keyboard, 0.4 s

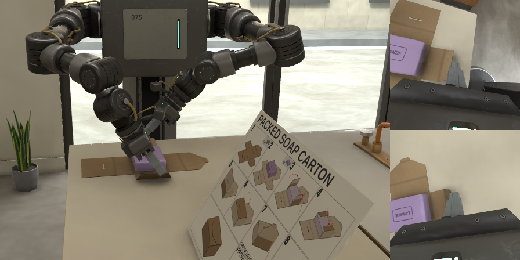R -78 508 1175, 53 84 12, 22 0 -98, 0. L -142 507 1451, -66 74 -14, -22 -1 98, 0. Base. Camera 550, 1 32 95, 100 -2 0

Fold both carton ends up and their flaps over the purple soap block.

R> d1 f3 s5 L> a1 f4 w5
